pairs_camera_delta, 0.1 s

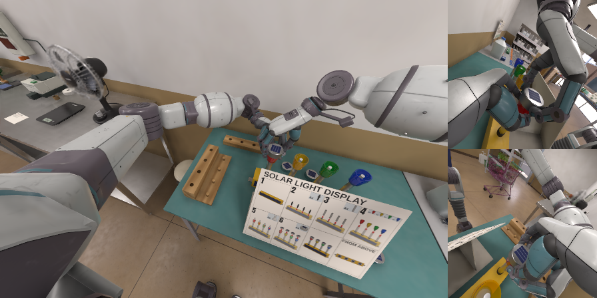R 195 -3 567, -1 67 74, -100 0 -1, 49, tips 22 22 153, 34 93 155, 9 90 154. L 198 22 603, -14 96 -26, -99 -11 10, 22, tips 21 -28 153, 22 -85 155, 9 -56 79. Base. Camera 691, 0 -66 -75

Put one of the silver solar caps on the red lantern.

R: position x=+0 y=+1 z=-1 rotation rx=+0.0 ry=-0.4 rz=+0.3 grip=-15 thumb thumb_x=+2 thumb_y=+26 thumb_z=-5 index index_x=-2 index_y=-14 index_z=-2 middle middle_x=-1 middle_y=-11 middle_z=-3 | L: position x=+0 y=+0 z=-1 rotation rx=+0.0 ry=+0.1 rz=-0.1 grip=-15 thumb thumb_x=+2 thumb_y=-26 thumb_z=-7 index index_x=+4 index_y=+25 index_z=-7 middle middle_x=+0 middle_y=+1 middle_z=+1 | base forward=+0 left=+0 turn_left=+0.0
